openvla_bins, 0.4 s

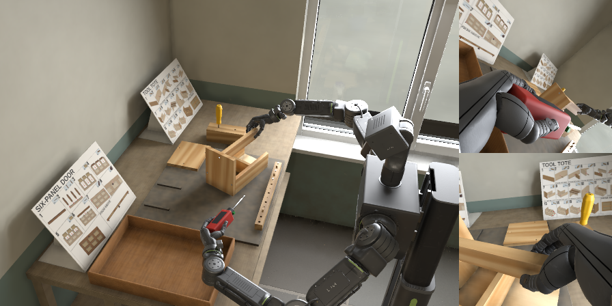R 100 -82 2060, -45 89 -5, -79 -37 49, 26, tips 13 20 105, 18 58 105, 3 58 105, -10 59 102, -23 61 92. L -34 239 1586, 56 -49 68, 83 34 -44, 34, tips 23 -16 104, 16 -64 105, 3 -60 105, -10 -56 102, -23 -59 92. Base. Camera 2134, 2 -81 -58

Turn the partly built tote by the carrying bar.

128 128 128 128 128 128 35 128 133 128 128 123 128 128 123 128 128 123 128 128 123 128 128 128 128 128 128 128 60 128 128 128 128 128 128 127 128 128 129 129 128 128 128 128 128 128 128
